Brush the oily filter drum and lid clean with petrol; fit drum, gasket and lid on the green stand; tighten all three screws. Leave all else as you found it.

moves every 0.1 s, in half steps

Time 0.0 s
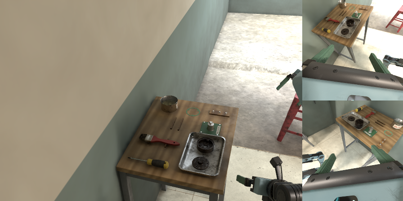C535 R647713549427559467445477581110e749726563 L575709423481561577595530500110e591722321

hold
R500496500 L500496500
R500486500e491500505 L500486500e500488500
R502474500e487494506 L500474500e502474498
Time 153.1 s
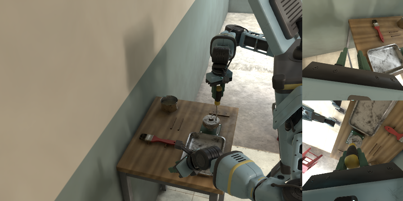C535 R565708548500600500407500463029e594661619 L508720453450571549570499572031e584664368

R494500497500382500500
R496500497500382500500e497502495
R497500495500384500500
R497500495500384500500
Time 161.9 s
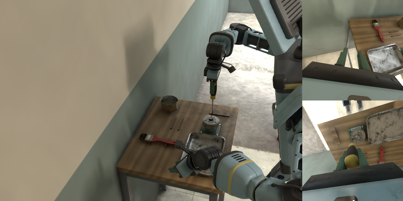C535 R561708561500600500459500409029e602662626 L508720453449571549570499572031e584665368

R503502505500610500500
R506500503500612500500
R506500501500612500500
R506500501500612500500e506490503
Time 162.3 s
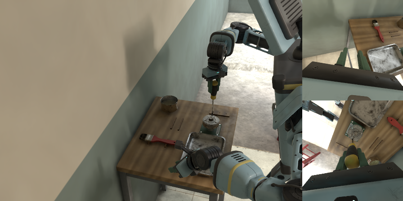C535 R562708561500600500405500469029e602661627 L508720453449571549570499572031e584664368

R506500499500612500500
R506500499500612500500
R505500497498612500500
R503500496498612500500e500488500
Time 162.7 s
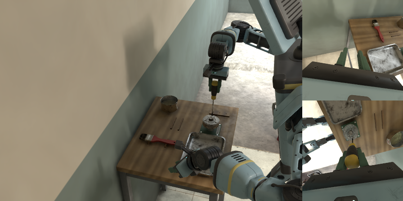C535 R563708561500600500413500549029e603659628 L508720453450571549570499572031e584665368

R503500494500612500500
R503500494500612500500
R501500494498612500500
R499500494498612500500
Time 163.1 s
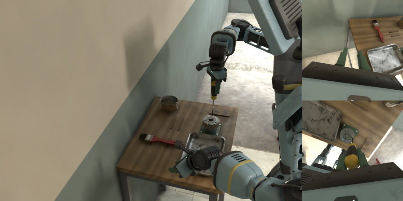C535 R564708560500600500479500598029e603657627 L508720453449571549570499572031e584664368

R499500494498610500500e499486496
R497500493498612500500
R497500495498612500500
R495500495500612500500
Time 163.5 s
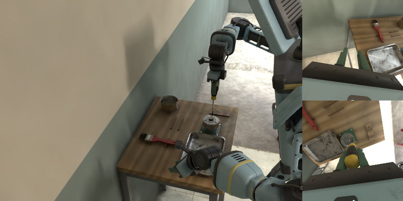C535 R563709559500600500557500582029e602655626 L508720453449571549570499572031e584664368

R494500497500612500500
R494500497500604502500
R496500499500566502500e500492498
R498500500
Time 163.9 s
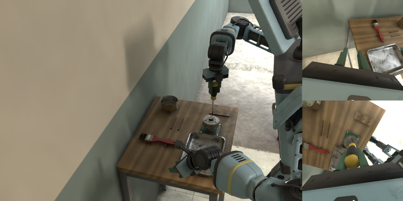C535 R562709558500600500597500526029e602653625 L508720453449571549570499572031e584664368

hold
hold
R500494500
R500490500500494500500
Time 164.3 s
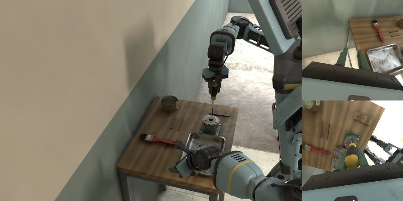C535 R562708559500600500597500525029e602653625 L508720453449571549570499572031e584664368

R502492500500452500500
R504496501500408500500
R506500503500388500500e505506507
R505500505500384500500
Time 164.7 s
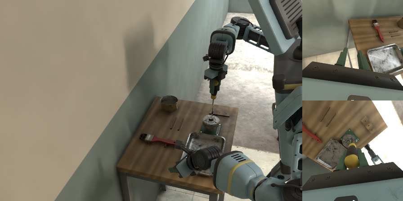C535 R563707559500600500569500572029e602654626 L508720453450571549570499572031e584664368

R503498505500382500500
R503500505500384500500
R503500507500384500500e503508505
R501500506500382500500
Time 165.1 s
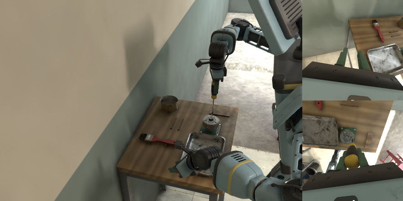C535 R564707560500600499489501599029e603656627 L508720453450571549570499572031e584664368

R499500506502382500500
R497500506502384500500
R495500503500382500500e502506500
R495498503500384500500
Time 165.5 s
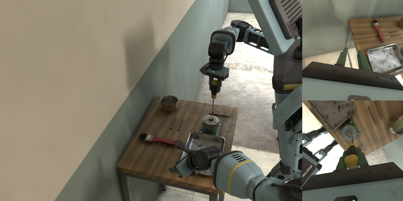C535 R564707561500600500423500564029e603659627 L508720453449571549570499572031e584664368

R495498503500384500500
R495502503500382500500
R494500501500382500500e496506499
R494500499502384500500
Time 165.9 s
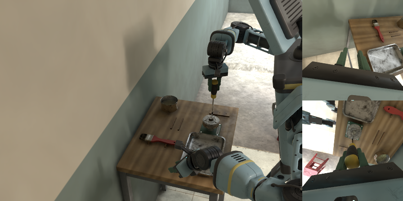C535 R562707562500600500404500472029e603660627 L508720453449571549570499572031e584664368

R494500497502384500500
R494498497500382500500
R497500495500382500500e497504495
R497500495500382500500
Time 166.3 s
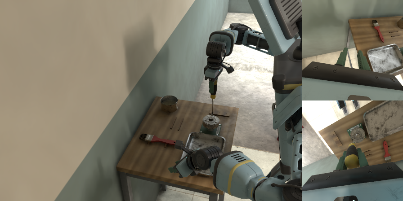C535 R561707561500600500450500413029e601662626 L508720453449571549570499572031e584664368

R497500493502384500500
R499504494502392500500
R499508496500432500500
R500510500500482500500
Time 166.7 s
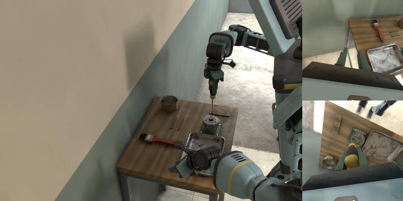C535 R561708560500600500530500405029e600664625 L508720453450571549570499572031e584665368

R501506504500544500500e502494502
R501502506500592500500
R501502506500614500500
R503502505500616500500
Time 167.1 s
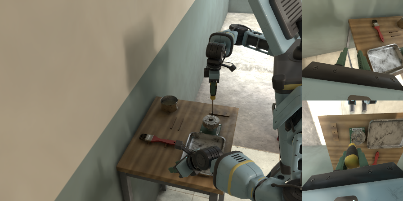C535 R561709561500600500488500401029e601663626 L508720453450571549570499572031e584664368

R503502505500618500500
R505502505500618500500e507492505
R506502503500618500500
R506502501500616500500
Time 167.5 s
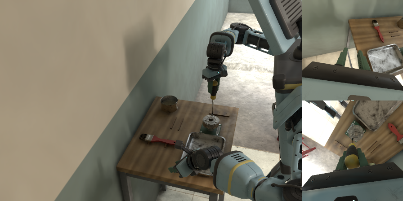C535 R562709561500600500416500446029e602662627 L508720453449571550570499572031e584664368

R506502501500616500500
R506502499498618500500e504490503
R507502497498618500500
R505502495500618500500
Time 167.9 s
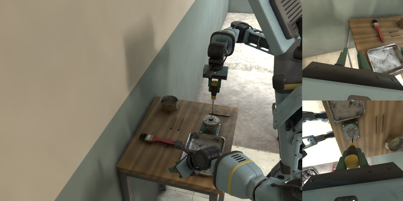C535 R563709561500600500408500540029e603660628 L508720453450571549570499572031e584665368

R503502494500618500500
R503502494498618500500
R501502494498618500500e500490498
R501502494498616500500
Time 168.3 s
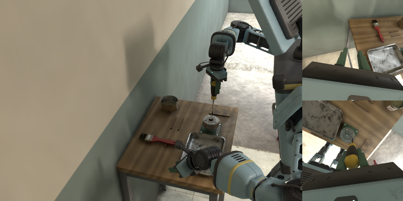C535 R564709560500600500472500596029e603659627 L508720453449571549570499572031e584664368

R499502494500616500500
R497502493500618500500
R497502493498618500500e496490497
R495502495498618502500
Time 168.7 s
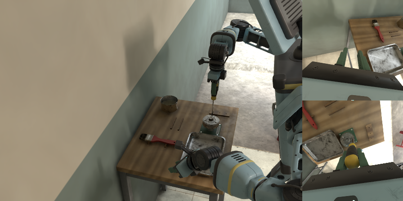C535 R563709559500600500555500584029e602657626 L508720453450571549570499572031e584664368

R494502497500618502500
R494502497500610500500
R496502499500570500500
R498502500
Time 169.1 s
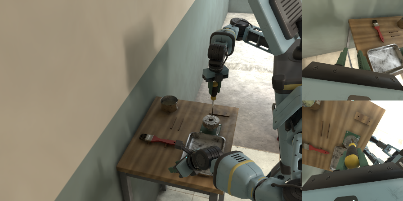C535 R562709558500600500597500525029e601656626 L508720453449571549570499572031e584664368

hold
hold
R500494500
R500488500500492500500
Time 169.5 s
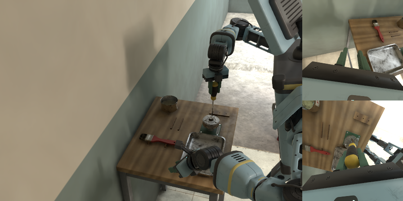C535 R563708558500600500597500524029e601655626 L508720453450571549570499572031e584664368

R502488500500452500500e504494501
R504496501500408500500e504500503
R506500503500386500500
R505502505500382500500
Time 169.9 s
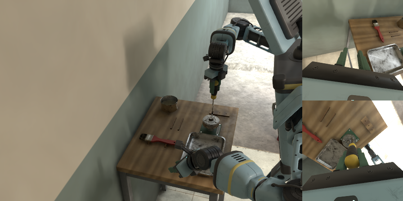C535 R563707559500600500577500564029e602656626 L508720453449571549570499572031e584665368

R503498505500382500500
R503500505500384500500
R501500506502384500500e504506503
R499498506500382500500
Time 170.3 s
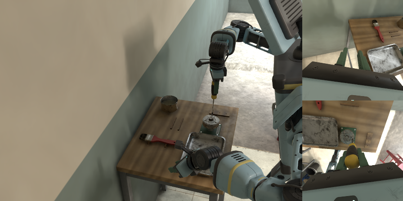C535 R564707560500600500489500599029e602658627 L508720453449571550570499572031e584664368

R499500506500382500500
R499502506500382500500
R497498506500384500500e500504502
R495500503500384500500
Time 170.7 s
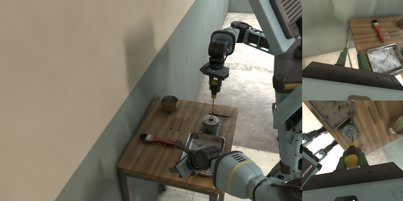C535 R564707561500600500423500564029e603660627 L508720453450571549570499572031e584664368

R496500501500384500500
R494498501502382500500
R494500501502382500500e496502497
R494500499500384500500
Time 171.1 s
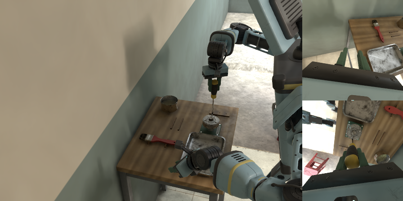C535 R562707561500600500404501472029e602662627 L508720453449571549570499572031e584664368

R494500499500384500500
R494500497500382500500
R495500495500382500500e497502495
R497500495500382500500
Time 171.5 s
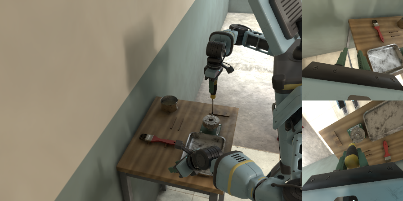C535 R561707561500600500459500409029e601663626 L508720453449571549570499572031e584664368

R499500494502382500500
R499504494502390500500
R499506496500430500500
R500510500500484500500
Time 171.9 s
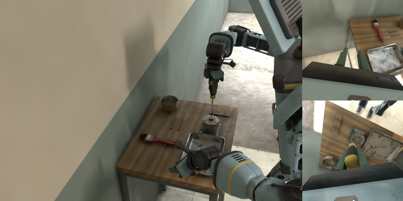C535 R561708560500600500531500405029e600665625 L508720453450571549570499572031e584665368

R501508504500546500500
R501504506500592500500e505492505
R501502506500612500500
R503502507500616500500
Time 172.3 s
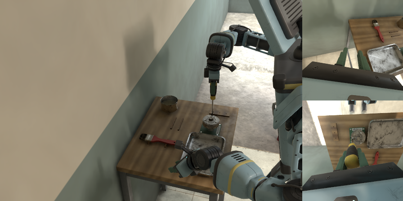C535 R561709561500600500487500401029e601664626 L508720453449571549570499572031e584664368

R503502505500618500500
R506502503500616500500
R506502503500616500500e503492505
R506502501500618500500
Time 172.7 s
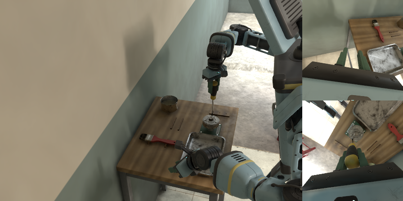C535 R562709561500600500411500455029e602663627 L508720453450571549570499572031e584665368

R506502501500618500500
R506502499500618500500
R507502497498616500500e504492501
R505502497498616500500
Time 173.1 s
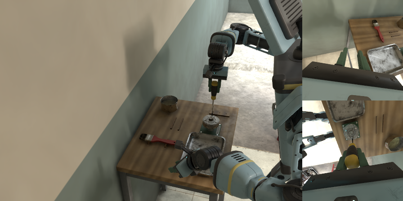C535 R563709561500600500408500540029e603662627 L508720453449571550570499572031e584664368

R505502495498618500500
R503502494498618500500
R501502492500616500500
R499502492498618500500e497488495
